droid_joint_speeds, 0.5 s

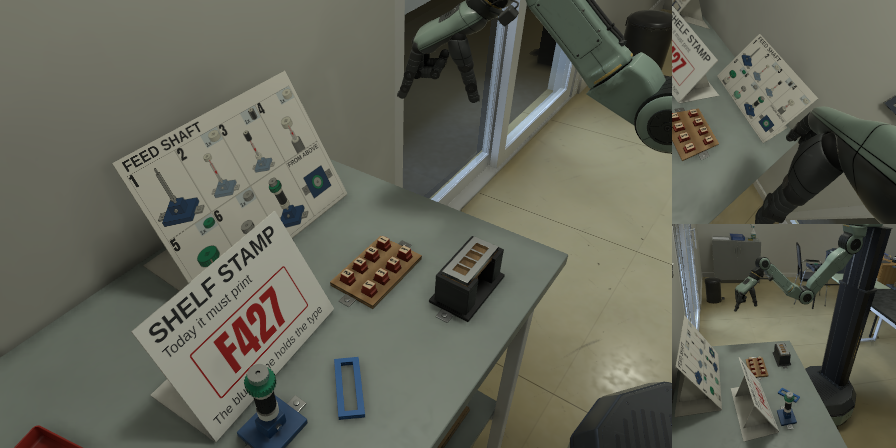R joints 23 32 99 14 -96 -17, 691 -186 266, 0 0 -100, 100 0 0, 81, tips 20 -13 147, 20 121 150, 8 53 90, -13 48 80. Torso joints 708. Camera 584 774 749, 25 -73 -64, -96 -27 -7

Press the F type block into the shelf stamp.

[0.00, 0.00, 0.00, 0.00, 0.00, 0.00, 0.30, 0.000, 0.000, 0.000, 0.000, 0.000, 0.000, 0.000, 0.000, 0.000, 0.000, 0.000, 0.000, -0.090]
